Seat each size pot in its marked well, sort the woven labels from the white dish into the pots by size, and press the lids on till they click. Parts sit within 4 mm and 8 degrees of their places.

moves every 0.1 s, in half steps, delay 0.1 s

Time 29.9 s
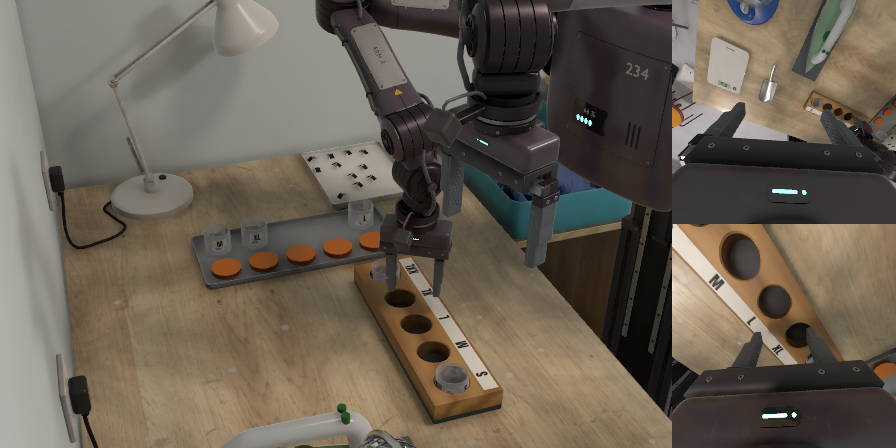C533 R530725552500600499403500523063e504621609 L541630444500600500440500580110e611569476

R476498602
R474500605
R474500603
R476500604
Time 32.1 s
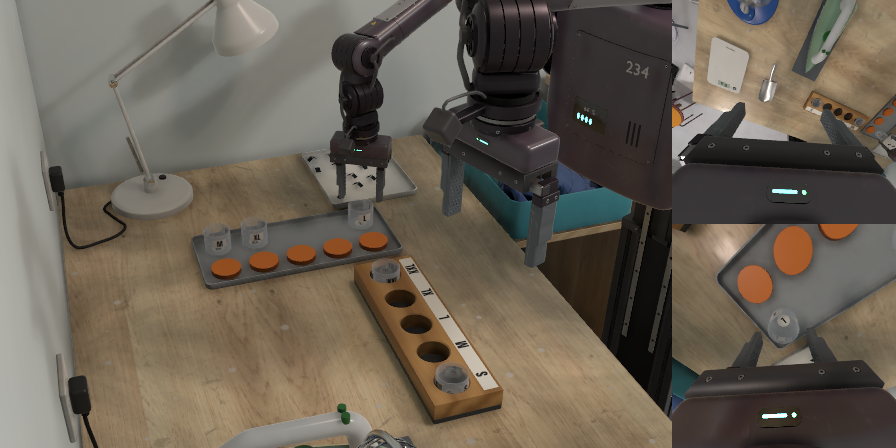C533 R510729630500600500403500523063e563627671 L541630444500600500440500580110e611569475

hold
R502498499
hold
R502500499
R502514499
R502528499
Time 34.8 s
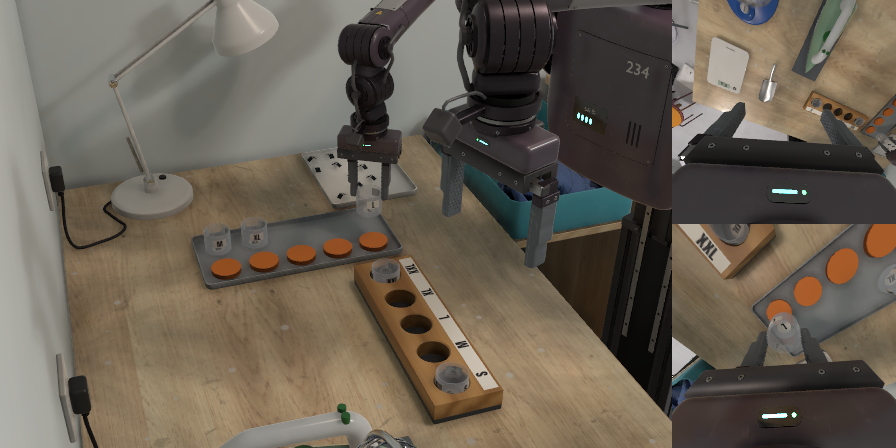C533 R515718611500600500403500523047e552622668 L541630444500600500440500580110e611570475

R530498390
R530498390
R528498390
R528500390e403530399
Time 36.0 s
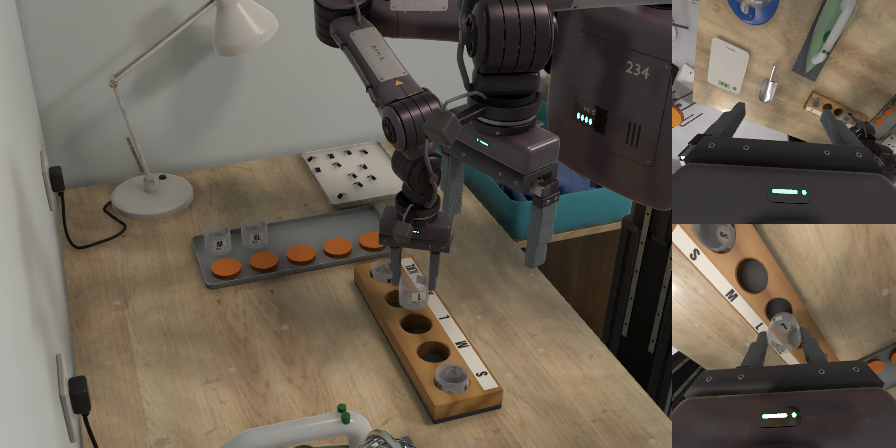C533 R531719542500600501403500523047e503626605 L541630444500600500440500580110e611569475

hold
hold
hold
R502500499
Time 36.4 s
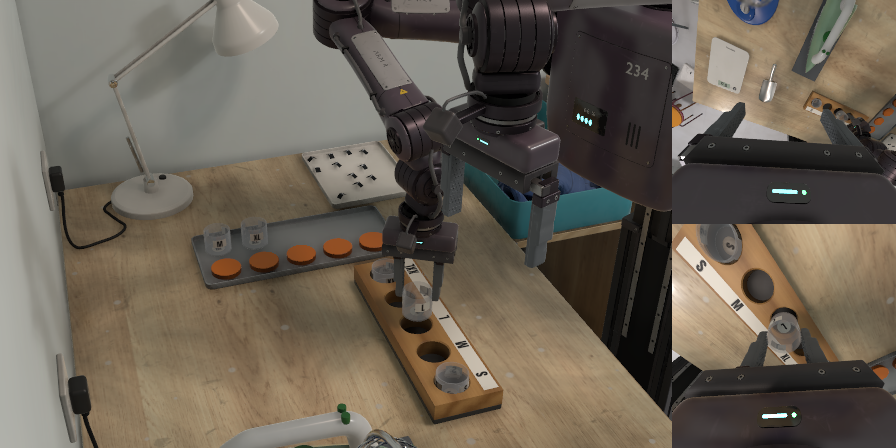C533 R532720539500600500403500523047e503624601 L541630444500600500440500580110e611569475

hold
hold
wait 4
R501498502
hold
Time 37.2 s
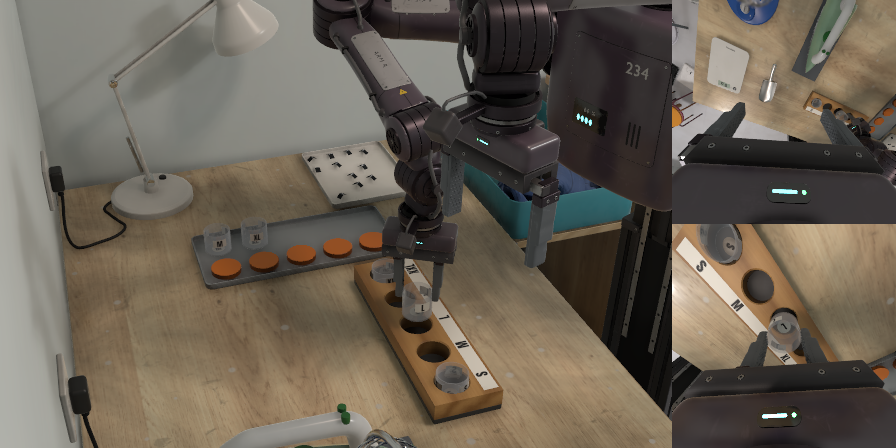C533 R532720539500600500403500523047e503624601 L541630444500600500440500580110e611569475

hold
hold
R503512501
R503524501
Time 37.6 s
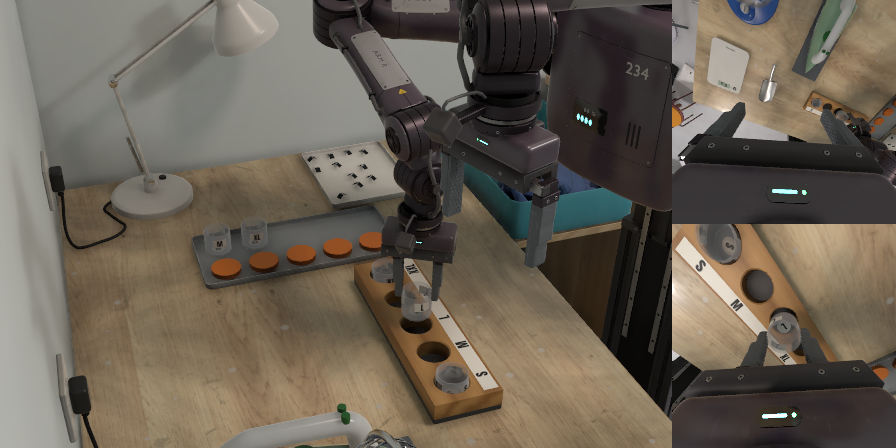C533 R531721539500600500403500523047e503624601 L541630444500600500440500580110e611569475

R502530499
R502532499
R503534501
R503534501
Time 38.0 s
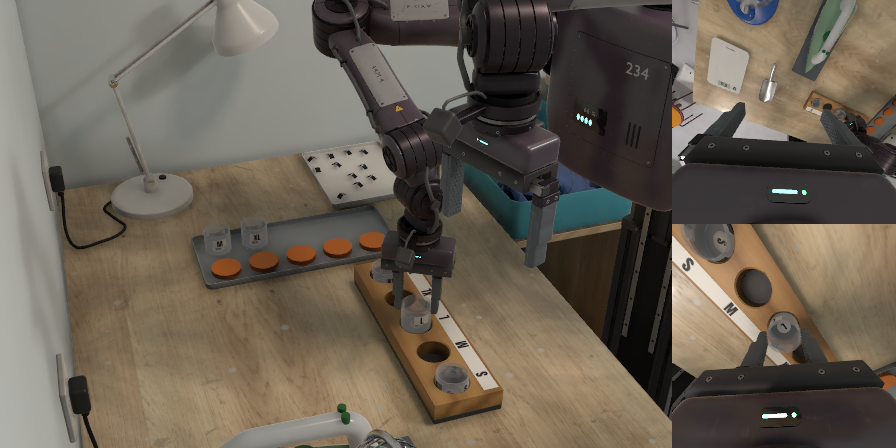C533 R532728539500600500403500523047e503628600 L541630444500600500440500580110e611569475

R501526502
R503516501
hold
R502500499
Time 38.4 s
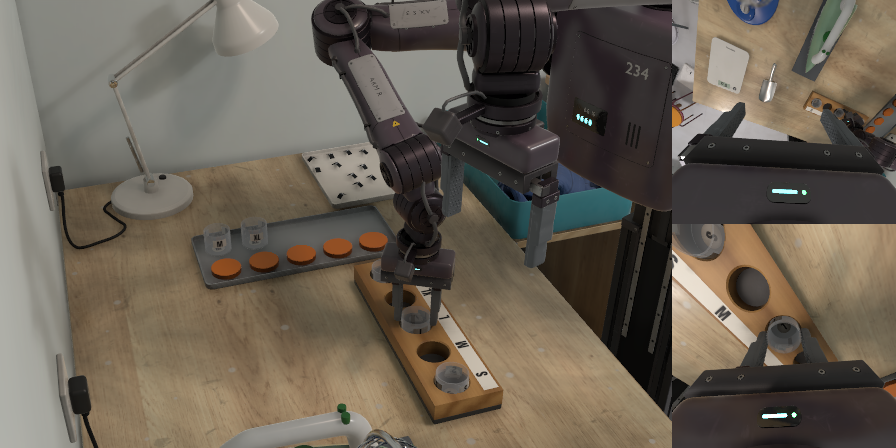C533 R532733540500600500403500523047e503631599 L541630444500600500440500580110e611569475

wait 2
R503500501501500502517
hold
R503500501500500500500
hold
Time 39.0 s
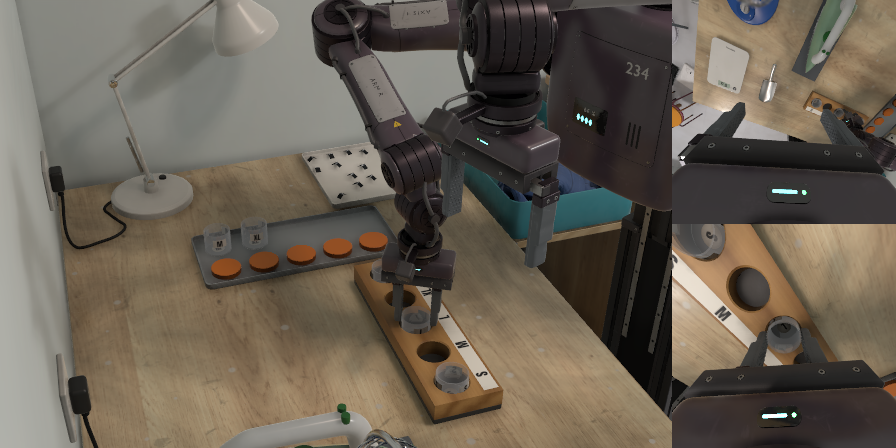C533 R532733539500600500403500523047e503631599 L541630444500600500440500580110e611569475

hold
hold
R502496499
R502480499
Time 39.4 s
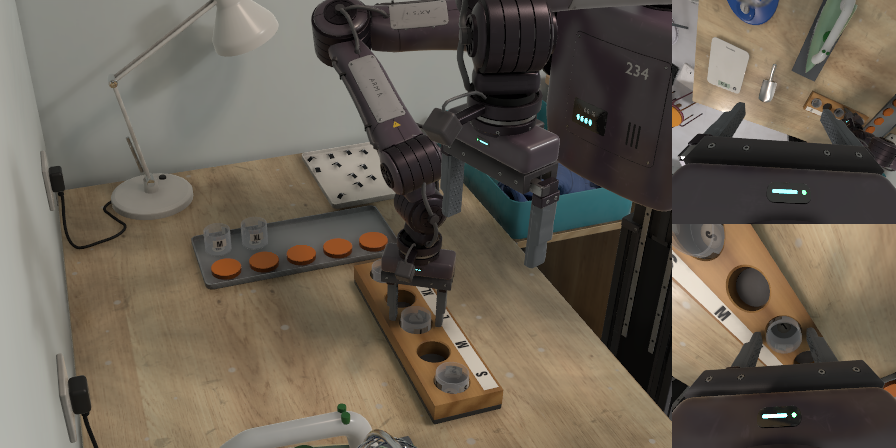C533 R532733539500600500403500523064e503631599 L541630444500600500440500580110e611569475

R499464503e499476504
R492464513
R479474526
R458484547
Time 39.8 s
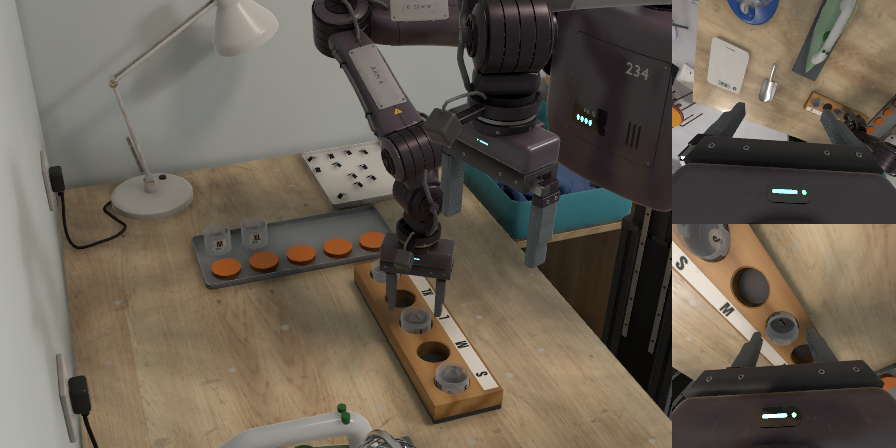C533 R530727540500600500403500523064e503627601 L541630444500600500440500580110e611569475

R438494564
R431500574500502500500
R428498577e526494588
R427498575e529494579
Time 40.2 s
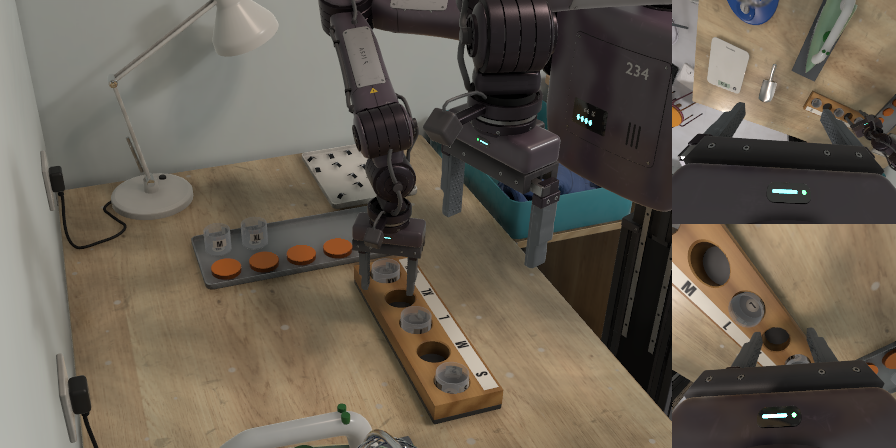C533 R518726553500600500403500523064e506626619 L541630444500600500440500580110e611569475

R429500575e530500568
R429498573501502502500e531502559 Le490506507
R429498573
R429498575500502500500
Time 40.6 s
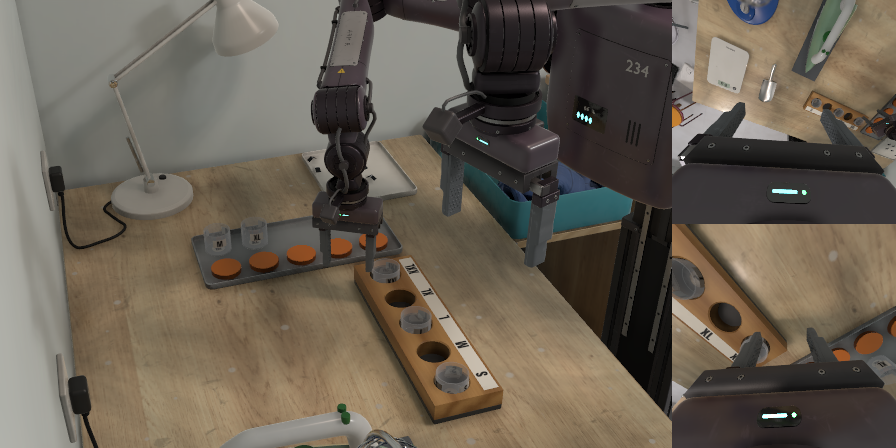C533 R502726570500600500403500524064e514626636 L541630444500600500440500580110e611569475

R429498575
R429498575503502501500
R429498575
R429498573500502500500
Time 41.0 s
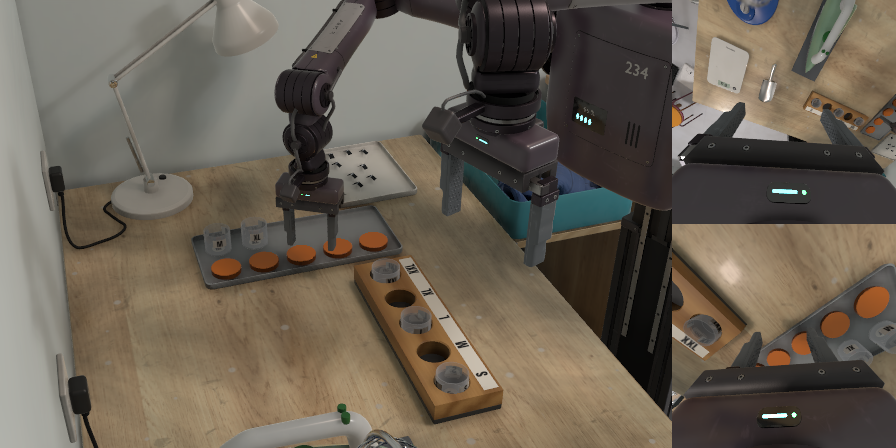C533 R486726586500600500403500526064e520627645 L541630444500600500440500580110e611569476

R429498575
R429498575501502502500
R432498572e493494490
R443502560e488492483
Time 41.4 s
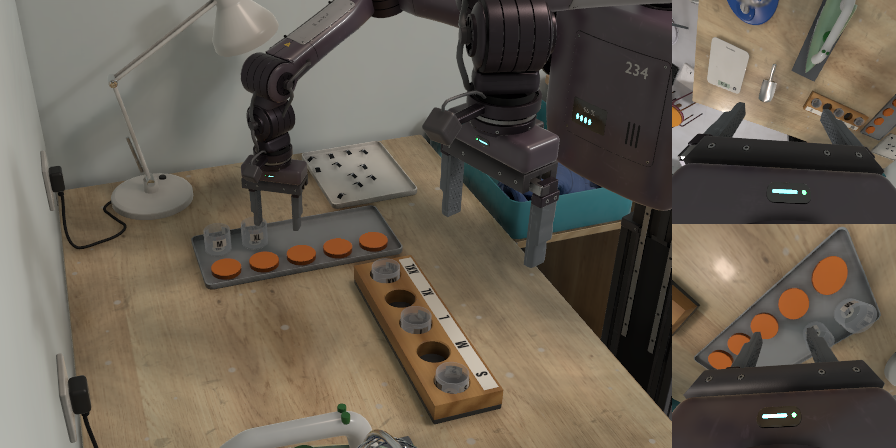C533 R469726603500600500404501527064e522628647 L541630444500600500440500580110e611569476

R457506543501502502500
R475510527
R492512513
R499506504
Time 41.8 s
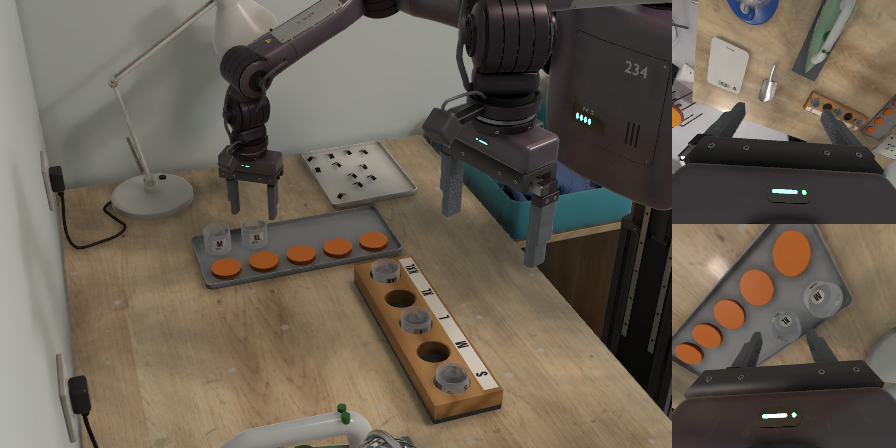C533 R459728613500600500404500528064e519627645 L541630444500600500440500580110e612569475

hold
hold
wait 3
R504498499
hold
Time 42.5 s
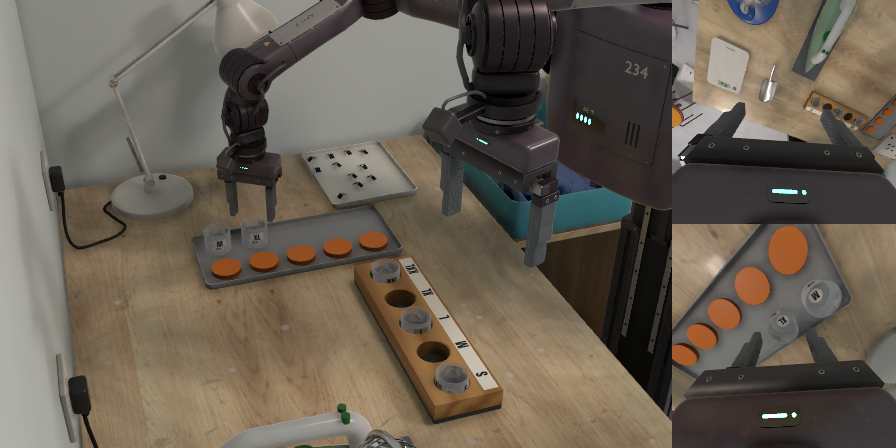C533 R459729614500600500404500528064e519627644 L541630444500600500440500580110e612569475

R504496499
hold
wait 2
R504514499
R505530496
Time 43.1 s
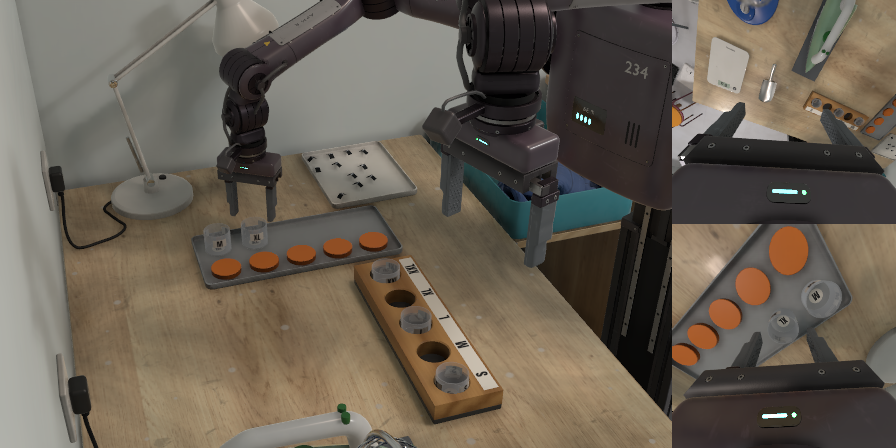C533 R459729613500600500404500528064e519627644 L541630444500600500440500580110e612569475

R505528496
R503518497
R502508499
hold
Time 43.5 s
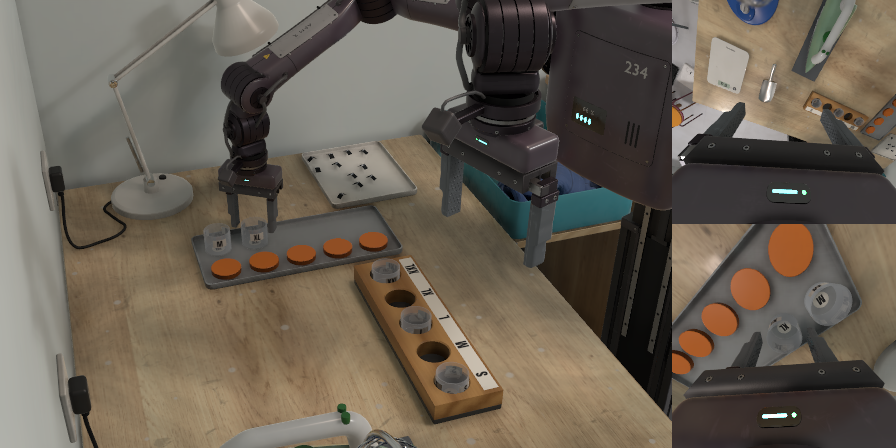C533 R459735613500600500404500528064e518628642 L541630444500600500440500580110e612569475

hold
R504496499500500500481
hold
R502498499
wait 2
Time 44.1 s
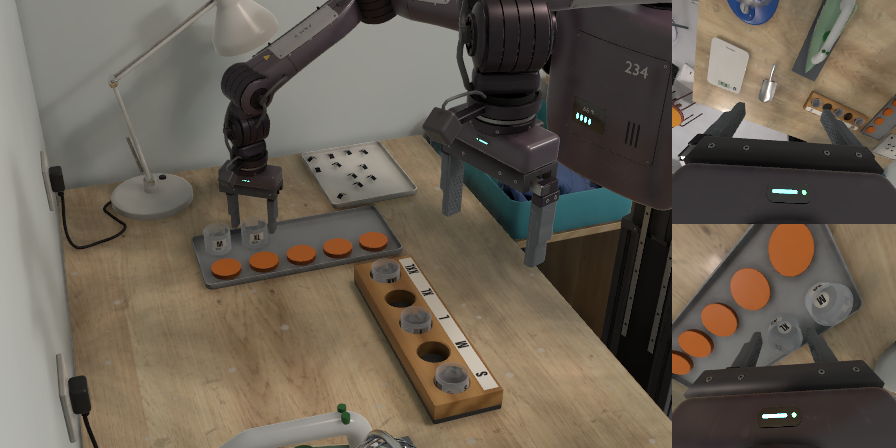C533 R459735613500600500404500528062e518629642 L541630444500600500440500580110e612569475

hold
hold
R503496501500500500496
hold
hold
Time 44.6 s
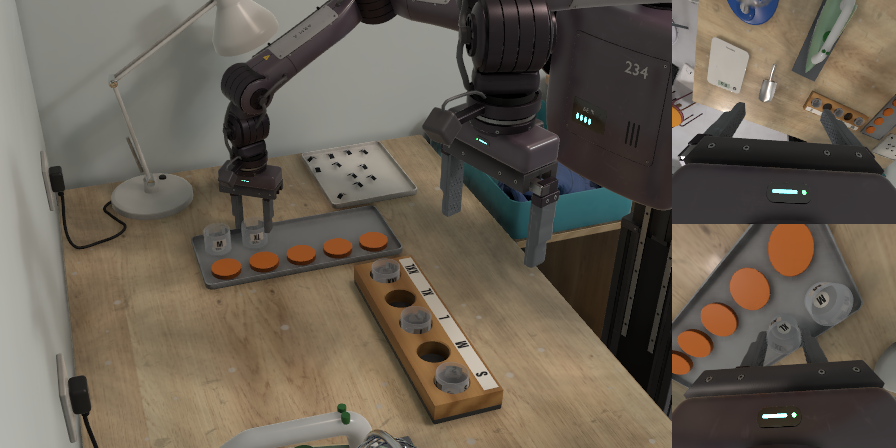C533 R459735613500600500404500528047e517629642 L541630444500600500440500580110e612569475

R504498499
R504494499
R504476499
R502454499
R504438499
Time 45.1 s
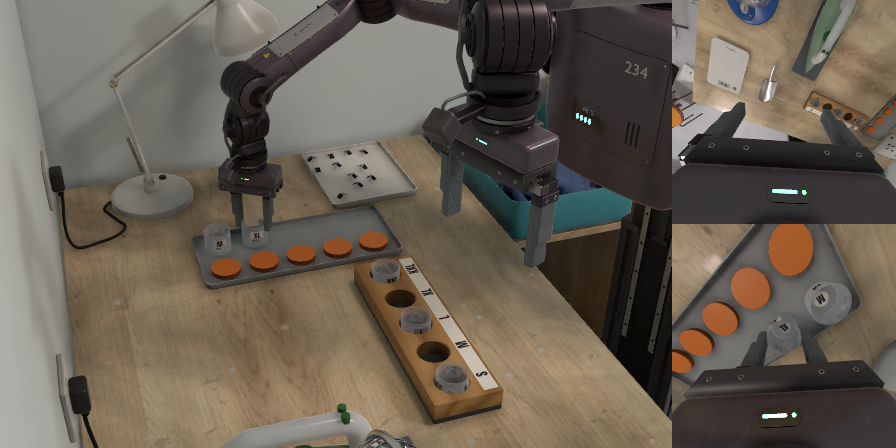C533 R459733613500600500404500528047e518628643 L541630444500600500440500580110e612569475

R509430495
R528442481
R549462462
R569480445
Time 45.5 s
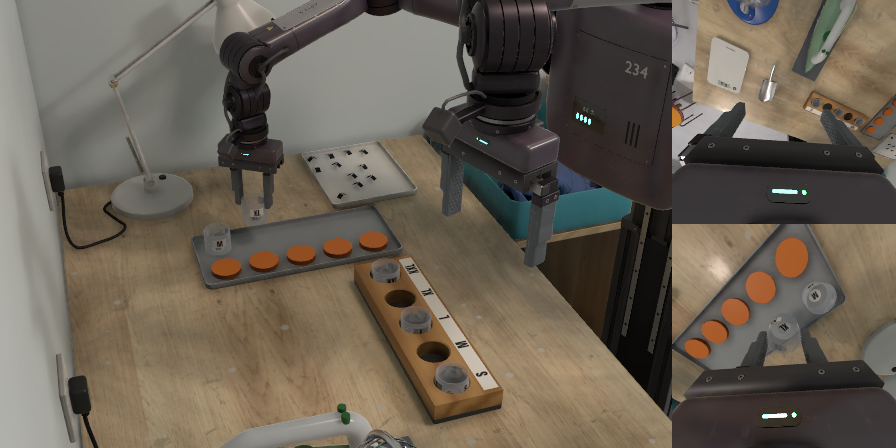C533 R461720611500600500404500528047e522627647 L541630444500600500440500580110e612569475

R580492435
R585498429
R587500429
R585498429
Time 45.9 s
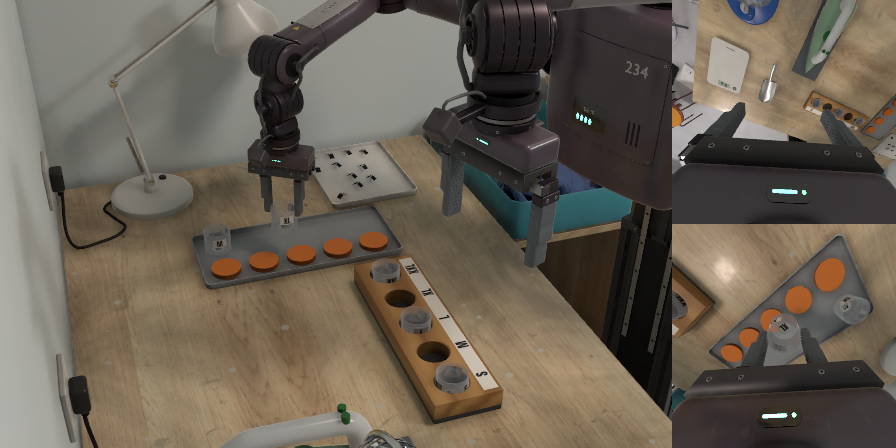C533 R477718598500600500404500528047e524627650 L541630444500600500440500580110e611569475

R585498431e483490480 Le490504503
R587500431
R585498429
R585498431
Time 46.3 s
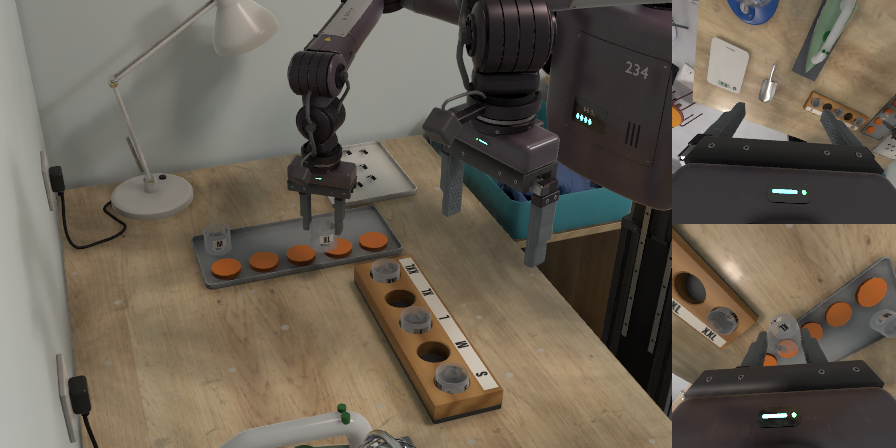C533 R495718582500600500404500528047e521626647 L541630444500600500440500580110e611569476

R585498429
R585498429e457482430
R583500432
R570502442
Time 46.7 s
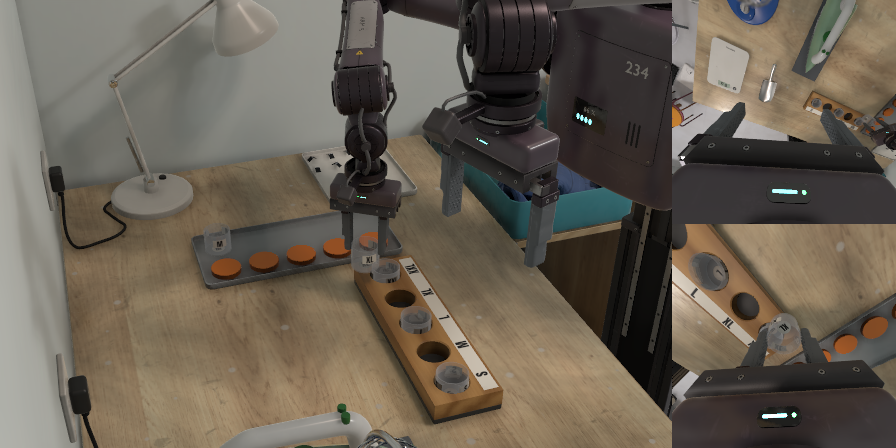C533 R514718567500600500404500528047e513624635 L541630444500600500440500580110e611569476

R558506457
R536510474
R517512488
R505506496
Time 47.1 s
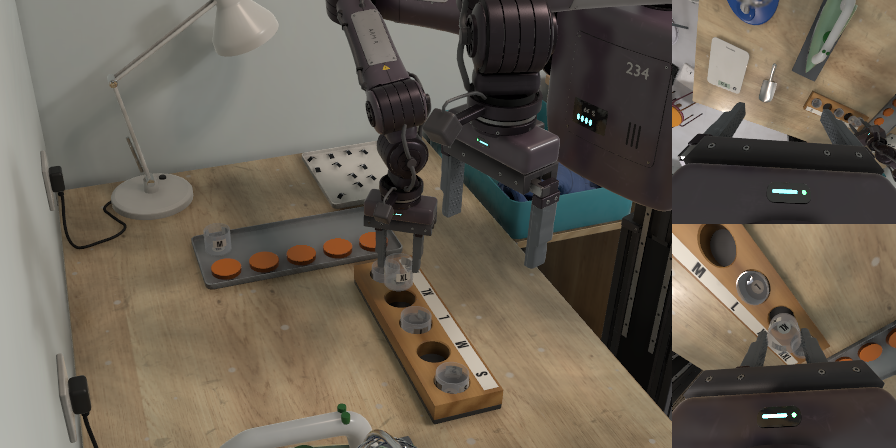C533 R526719557500600500404500528047e507623623 L541630444500600500440500580110e611569476

hold
hold
hold
hold
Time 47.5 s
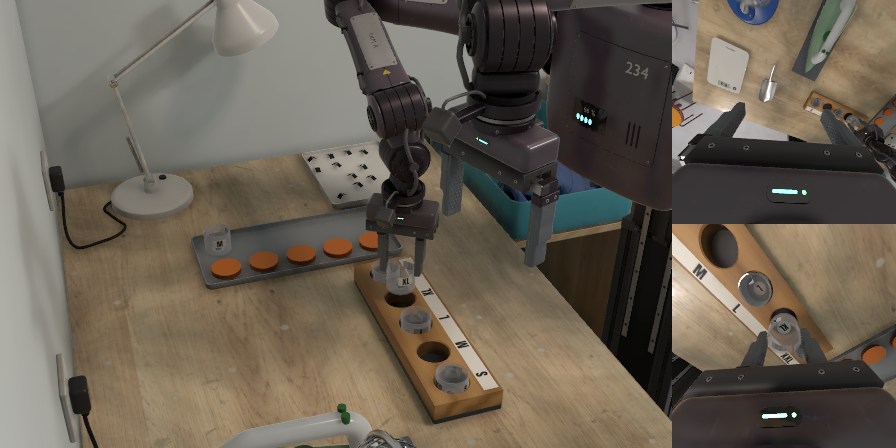C533 R526720556500600500404500528047e507623622 L541630444500600500440500580110e611569476

hold
hold
R502512499
R502524499
R503530501
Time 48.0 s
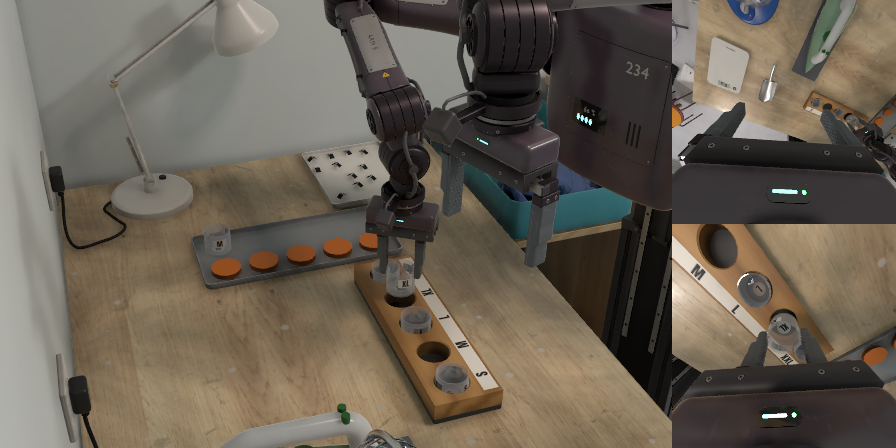C533 R526722556500600500404500528047e507624621 L541630444500600500440500580110e611569476

R502532499
R504534499
R504534499
R503526501
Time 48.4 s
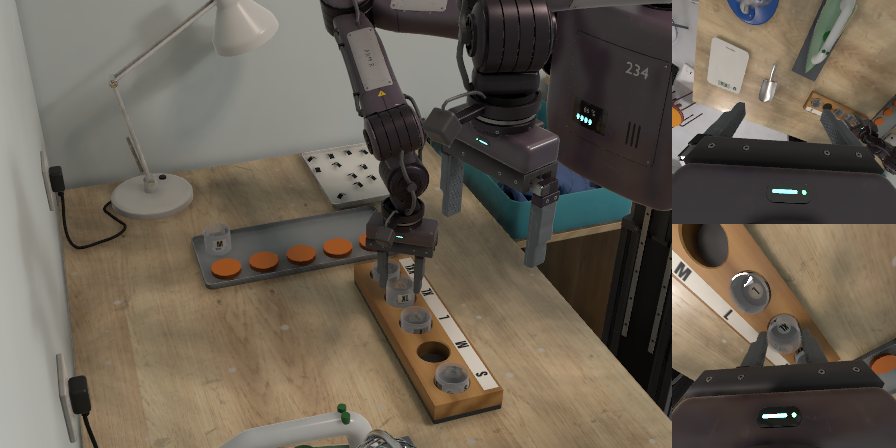C533 R526730556500600500404500528047e506627619 L541630444500600500440500580110e611569476

R503514501
R503506501
hold
hold
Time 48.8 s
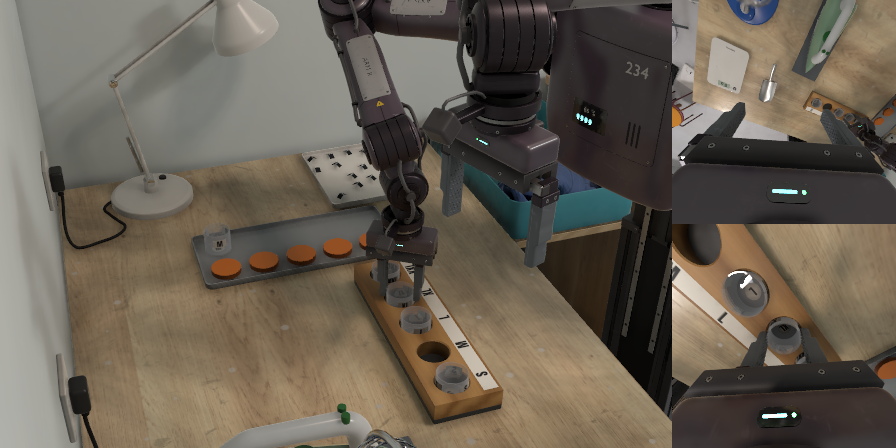C533 R526733557500600500404500528047e506629619 L541630444500600500440500580110e611569476

hold
R502498499500500500517
hold
hold
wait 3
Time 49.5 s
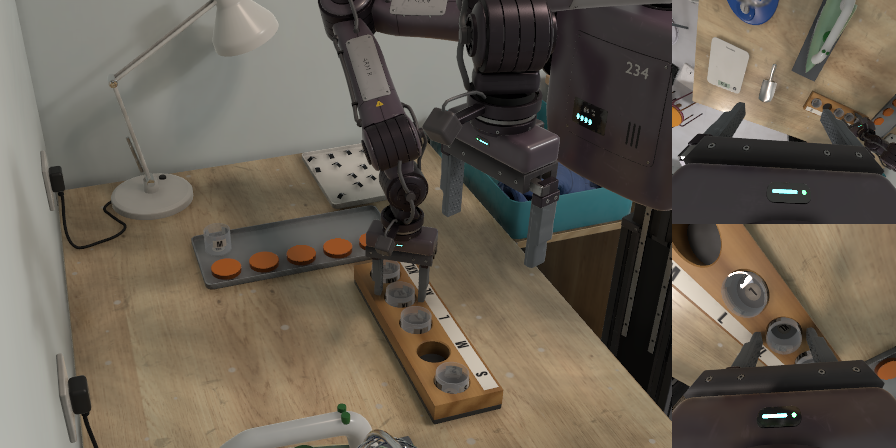C533 R526733556500600500404500528064e506629619 L541630444500600500440500580110e611569476

R502488499
R502470499e498484501
R494462506e503478510
R478468517
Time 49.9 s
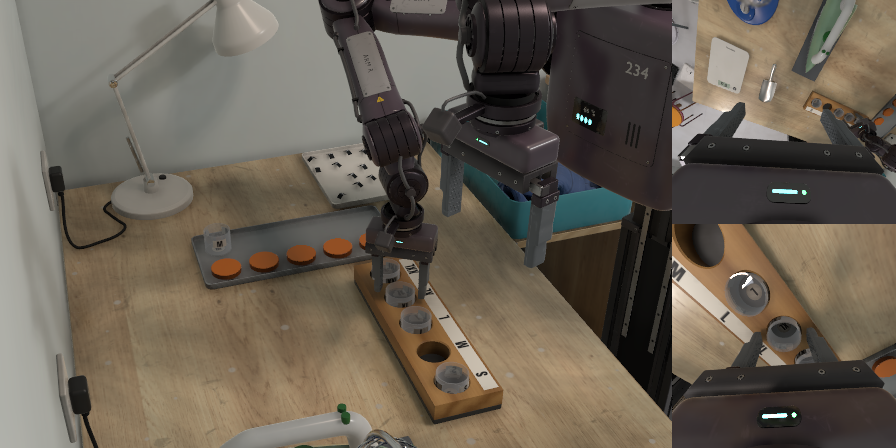C533 R526730556500600500404500528064e506628619 L541630444500600500440500580110e611569476

R455480531
R428490546
R414498554
R409500558
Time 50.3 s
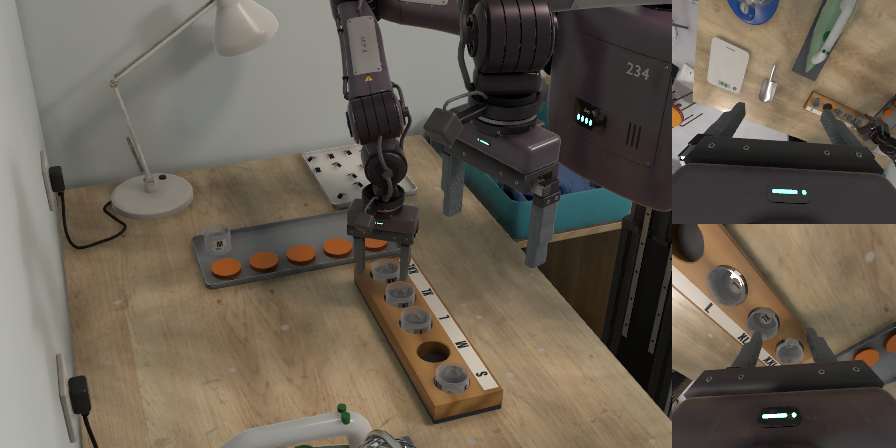C533 R516725563500600500404500528064e510625629 L541630444500600500440500580110e611569476

R407498559
R409498556e516496524
R409498556e509494514
R407498557e504498507
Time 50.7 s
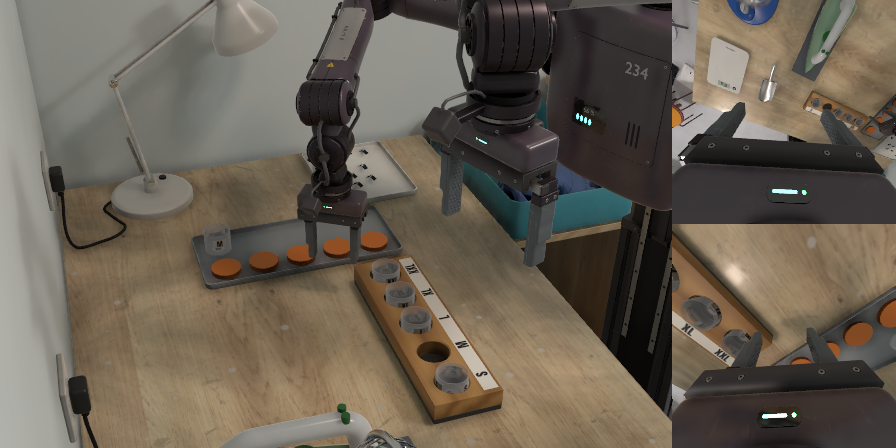C533 R495726575501600500404501528064e516626639 L541630444500600500440500580110e611569476

R409498558
R409498558
R409498558
R409498558
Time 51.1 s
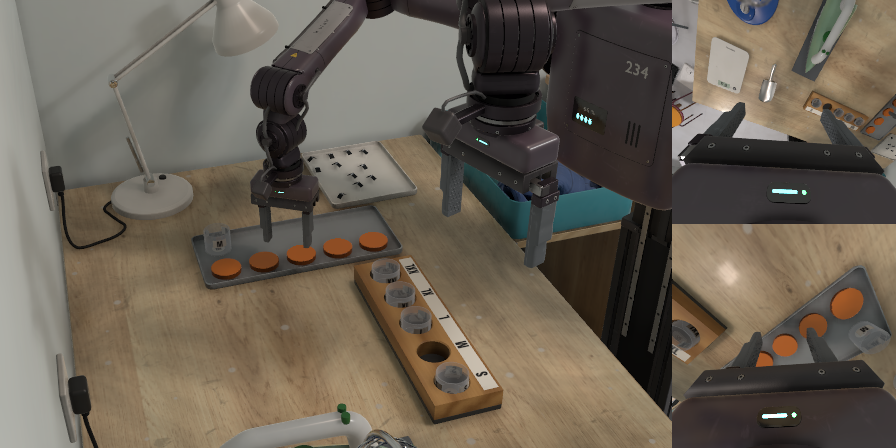C533 R474726588501600500404501528064e517626641 L541630444500600500440500580110e611569475

R409496556e478494463
R409496556
R414498552
R432506544
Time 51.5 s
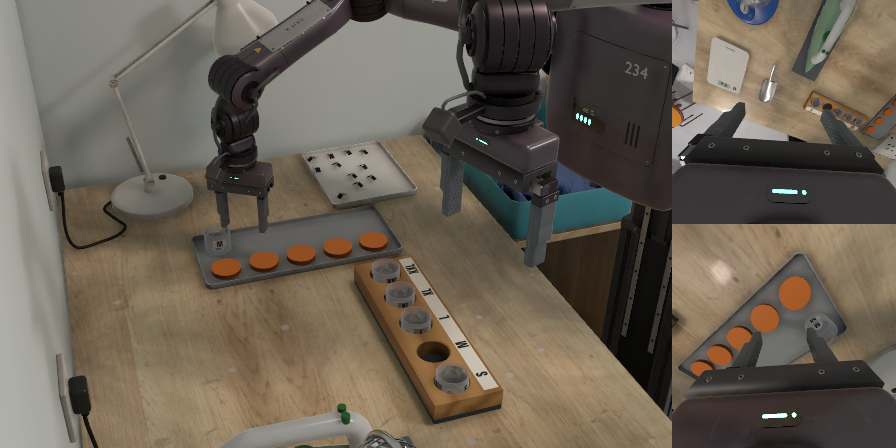C533 R453726601501600499404501528064e513625634 L541630444500600500440500580110e611569475

R453510532
R476512518
R492508507
hold
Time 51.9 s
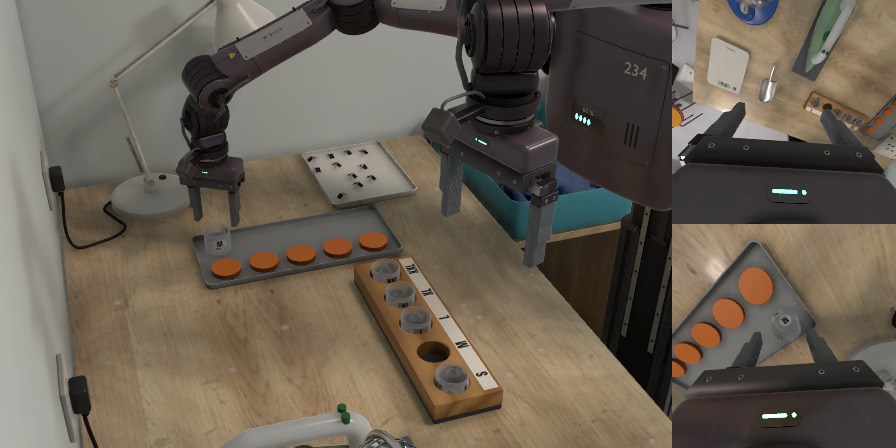C533 R442728608501600500404501528064e508628626 L541630444500600500440500580110e612569475

hold
hold
hold
R504514499
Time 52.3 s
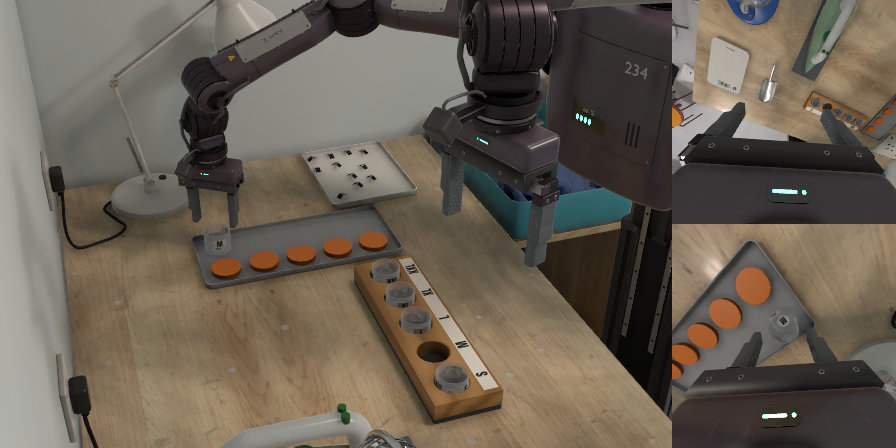C533 R441729608500600500404500528064e508628625 L541630444500600500440500580110e612569475

R505530496501500502500
R505528496
R504518499
hold
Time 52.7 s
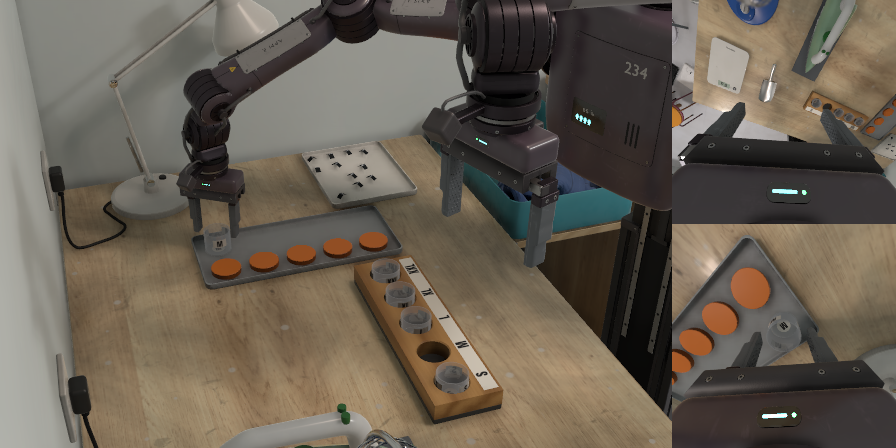C533 R442734608500600500404500528064e508630624 L541630444500600500440500580110e612569475

R504500501
hold
R504498501500500500481
hold
hold
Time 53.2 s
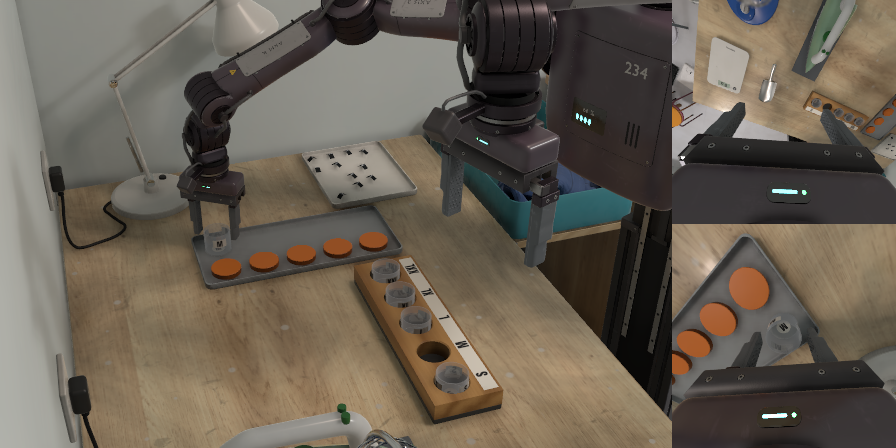C533 R442735608500600500404500528064e508631624 L541630444500600500440500580110e612569475

hold
hold
hold
R504496499500500500496
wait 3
R504474501
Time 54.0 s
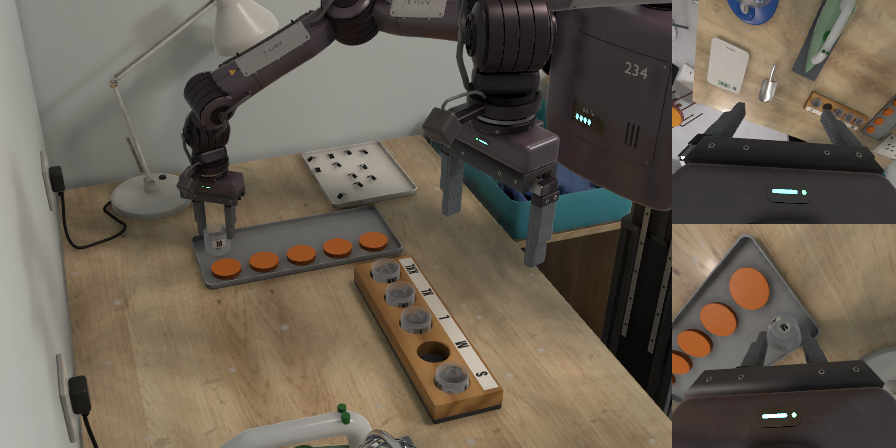C533 R442735608500600500404500528047e508631624 L541630444500600500440500580110e612569475

R504450501
R506434498
R511430494
R530442476
